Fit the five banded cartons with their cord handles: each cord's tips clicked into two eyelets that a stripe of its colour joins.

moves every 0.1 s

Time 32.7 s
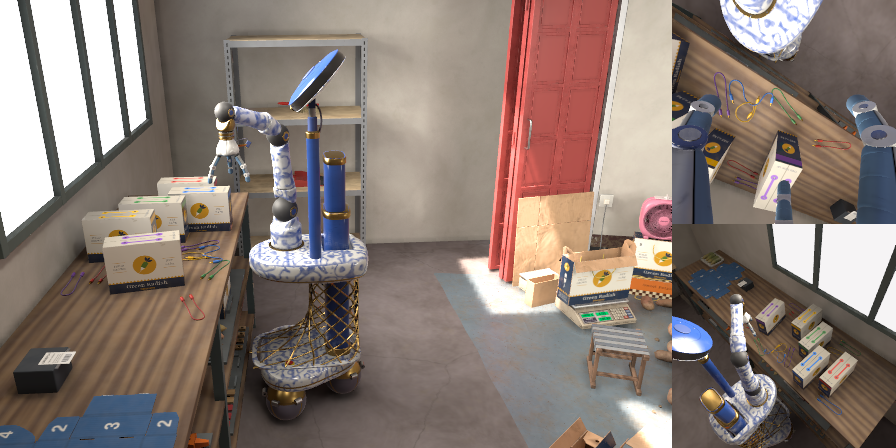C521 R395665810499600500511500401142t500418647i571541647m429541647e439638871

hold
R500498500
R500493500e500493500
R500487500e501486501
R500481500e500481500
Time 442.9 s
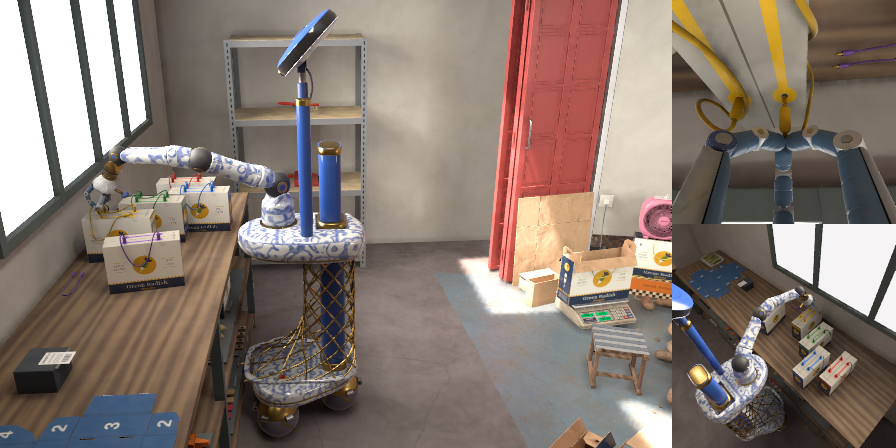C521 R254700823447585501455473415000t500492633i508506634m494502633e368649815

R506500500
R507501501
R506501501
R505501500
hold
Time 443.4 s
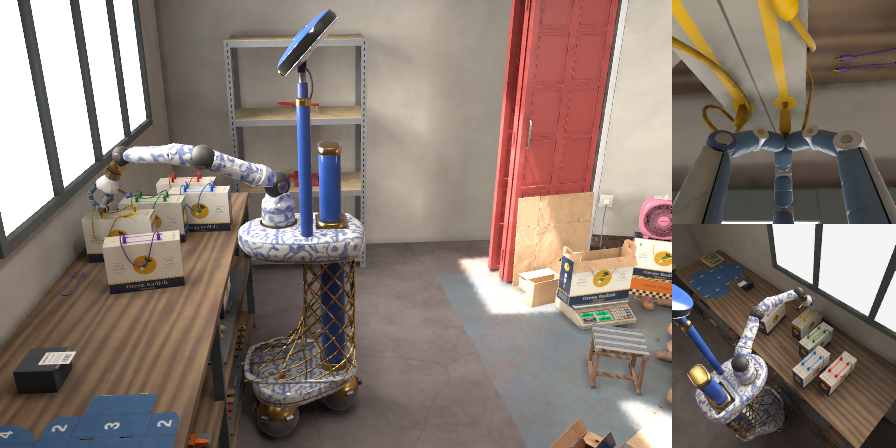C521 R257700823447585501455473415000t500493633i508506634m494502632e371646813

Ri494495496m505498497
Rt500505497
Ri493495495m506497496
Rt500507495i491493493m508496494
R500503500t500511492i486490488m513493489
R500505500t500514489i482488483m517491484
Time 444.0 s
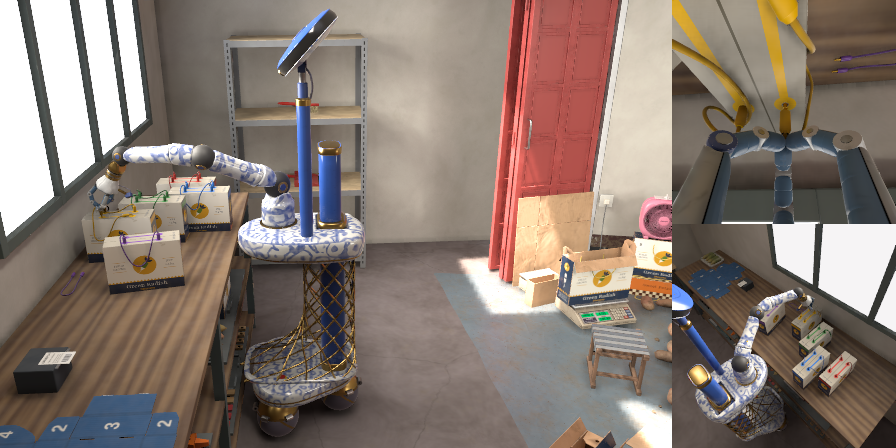C521 R257700823447585501455473415000t500493633i508506634m494502632e371646813

R500508500
R499512500i482488483
R499513500
R500514500
R499514500
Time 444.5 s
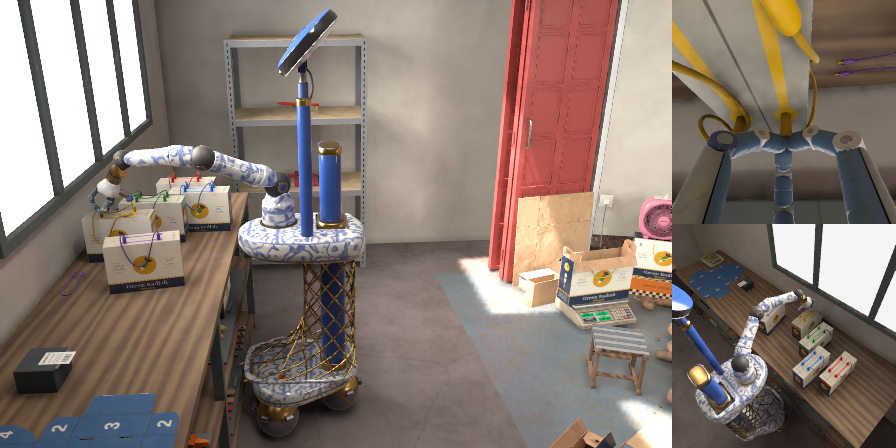C521 R257704823447585501455473415000t500494632i508507633m495503632e371647812

R499512500501500499500
R499512500
hold
hold
hold
hold
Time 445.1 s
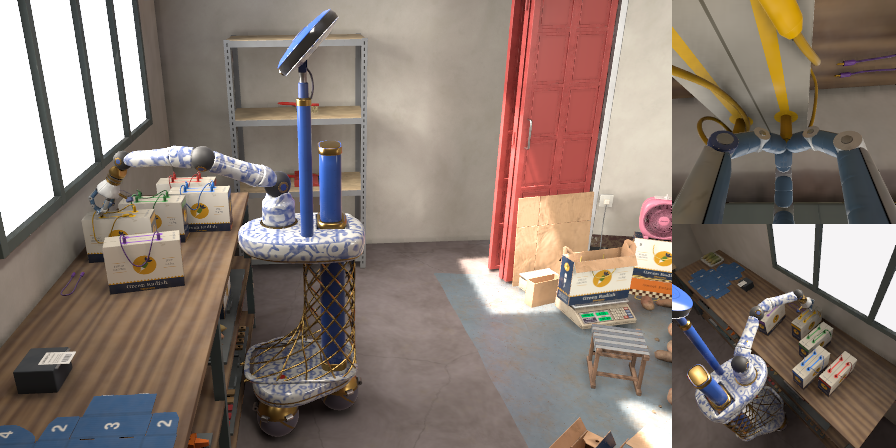C521 R257705823447585502455474414000t500495631i508507633m494503631e371647812

R500505500t500510492i484489486m515492487
R500500501t500501497i493494493m506497495
R500500501t500491501i504500499m494504500
R500500501501500501500t500488502i508503500m490506502
R500499501t500488502i509503501m489507502
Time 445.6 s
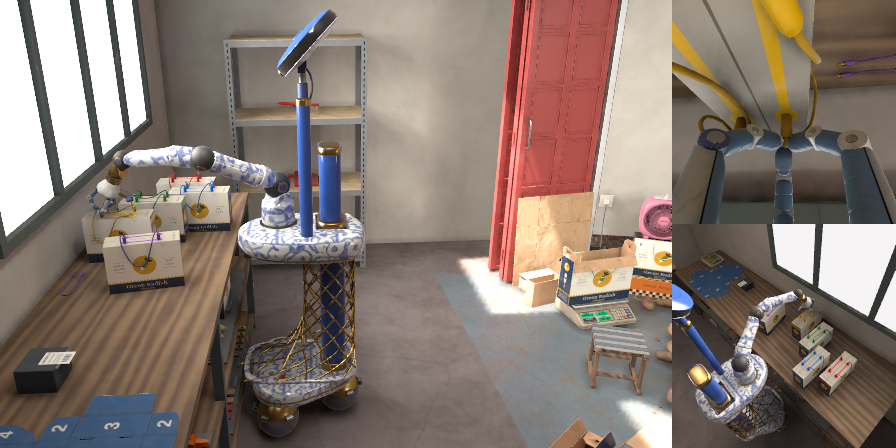C521 R257704823447585502455475414012t500485632i511508632m489506632e371647812

R500496500t500493501i509502501m493504502
R500489500t500498500i506501501
R501484500i502500500
R504481500500498498500t500501500i499500500e501496502
R507481499501496496500i498499500
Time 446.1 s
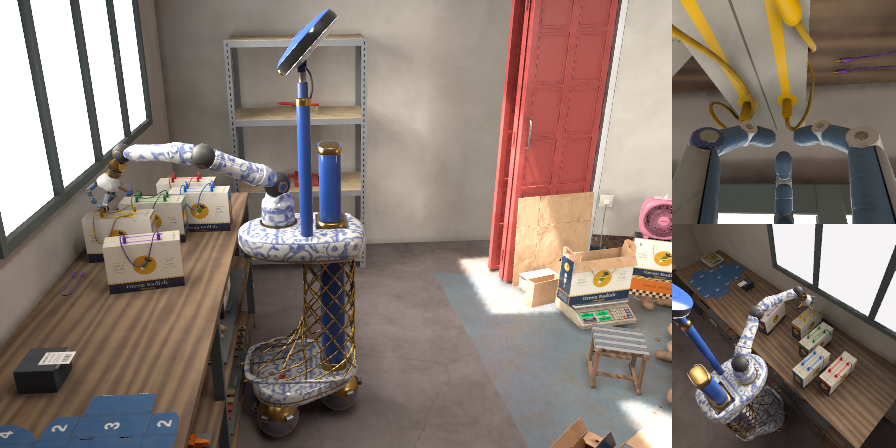C521 R259697823449586502456476413022t500482633i517510633m484509633e372645813

R512490499502493494500
R517498500502490491500
R523502500502486488500i499500500
R526503499502484487500
R525503499501485488500
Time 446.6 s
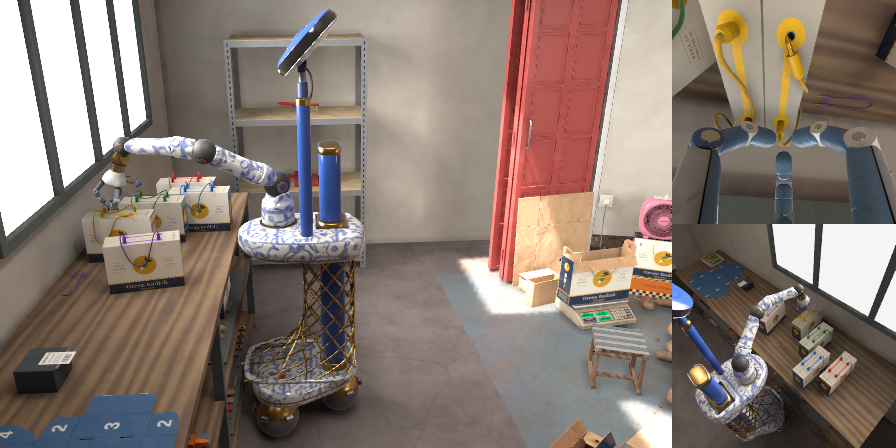C521 R270697822466594495474486404021t500482633i516509633m484509633e372641816

R521502500500487490500
R514502500500491492500
R509501500500494495500
R504501500
hold
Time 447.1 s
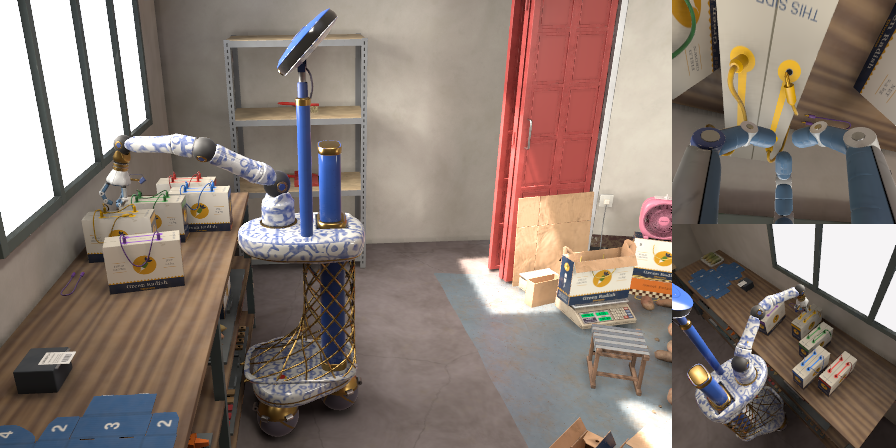C521 R276697822477597492485488402021t500482633i516509633m484509633e372640818

R500500500
hold
R500501500
R501505499
R502510497500499499500
R504518495
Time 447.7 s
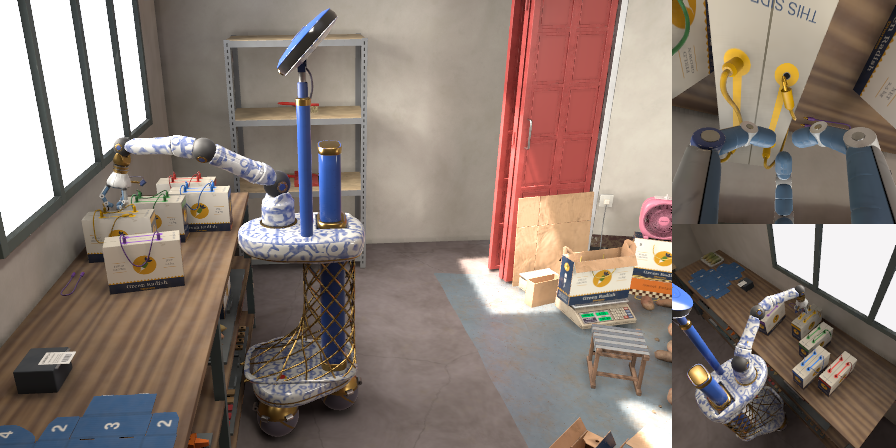C521 R277701821477597491486488402021t500482633i516509633m484509633e372640818

R504523494500499500500e503504489
R503522495e502505490
R502517497e501504494
R501511499
R501505500
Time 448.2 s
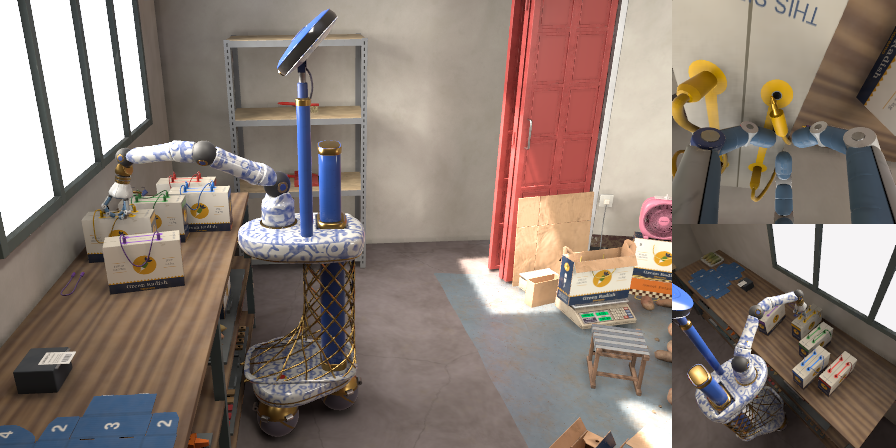C521 R278710819477597491486488402020t500482632i516509633m484509633e373642814

R500502500
hold
hold
hold
hold
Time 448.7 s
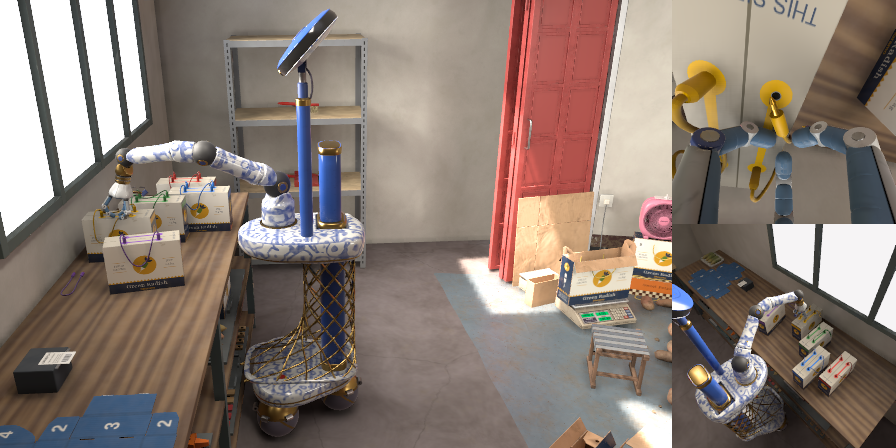C521 R278710819477597492486488402020t500482632i516509633m484509633e373642814

R501502499t500504501i496497500m505498500
R502502498
Rt500504501i495497500m505497500
Rt500503501i495498500m505497500
Rt500503501i495498500m505497500
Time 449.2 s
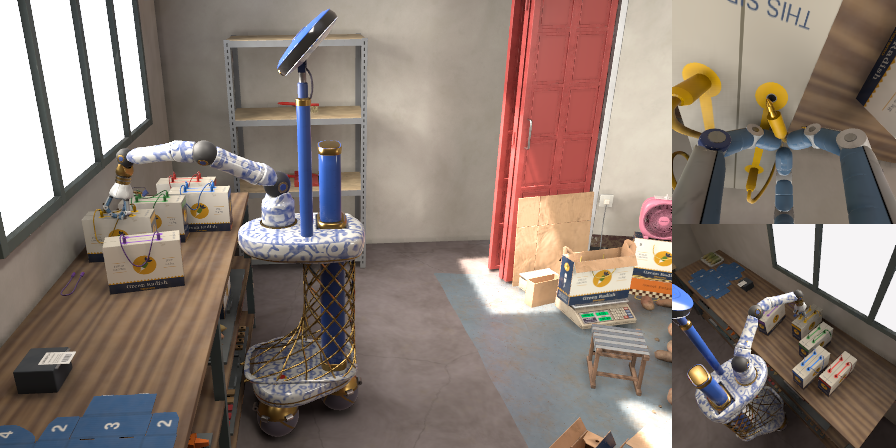C521 R279710819477597492486488402008t500488632i510506633m490506633e373642813

Rt500503501i495498500m505497500
Rt500504501i495497500m505497500
Rt500504500i495497499m505497499
Rt500505500i498499499m505497499
Rt500503500m506497499
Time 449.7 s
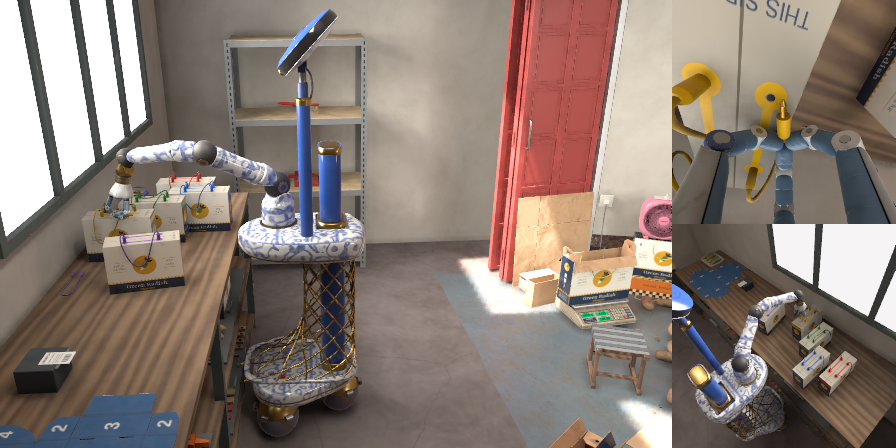C521 R279710819477597492486488402000t500491633i508506635m495503634e373642814

Rt500502499i495497497m503498498
Rt500504497i492494494m505497495
R499498499t500506496i489492492m508495492
R500494499m508495493
R500491500t500506496
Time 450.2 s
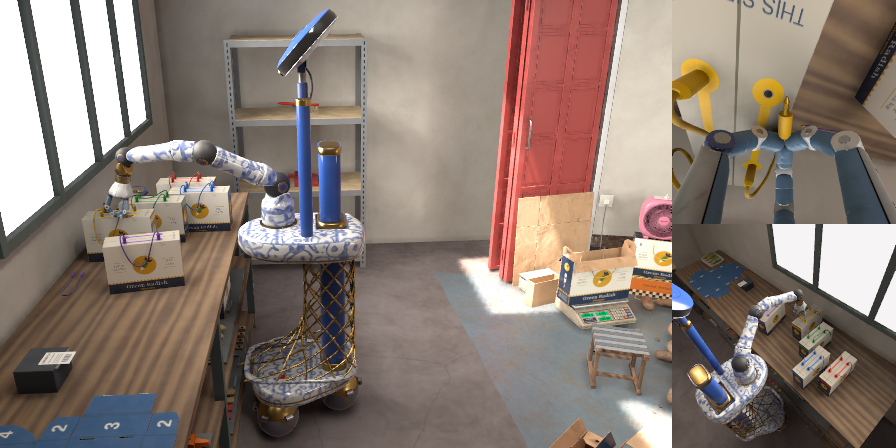C521 R278709819477597491486488402000t500492633i507505634m497502633e373642814

R500490501t500505497i492494494m505497495
R500487501t500503498i494496496m504498497
R500482500
R500479500
R500480500
